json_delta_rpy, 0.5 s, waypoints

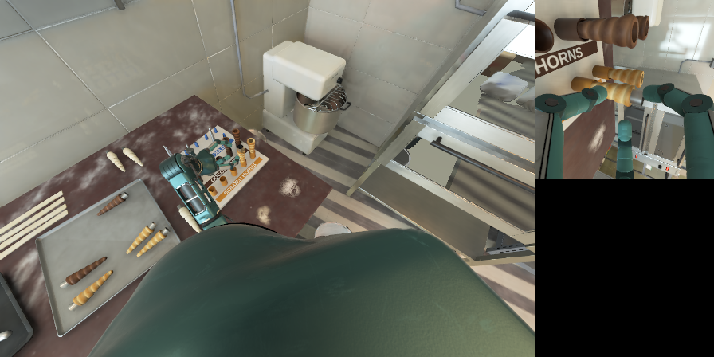R 546 -111 907, 27 -89 -37, -35 -44 82, 49, tips 0 -32 152, 29 17 152, -28 16 152. Base. Camera 89 -31 1472, 44 -24 -86, -48 -88 0

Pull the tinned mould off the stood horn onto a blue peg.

{"arm": {"position": {"x": -9.2, "y": -6.4, "z": 20.0}, "rotation": {"roll": 8.6, "pitch": -18.4, "yaw": -4.1}, "grip": 0.28, "thumb": {"thumb_x": 0.0, "thumb_y": 3.6, "thumb_z": -0.5}, "index": {"index_x": -3.8, "index_y": -2.0, "index_z": -0.5}, "middle": {"middle_x": 4.0, "middle_y": -2.6, "middle_z": -1.0}}, "base": {"forward": -0.2, "left": 0.0, "turn_left": 0.0}}
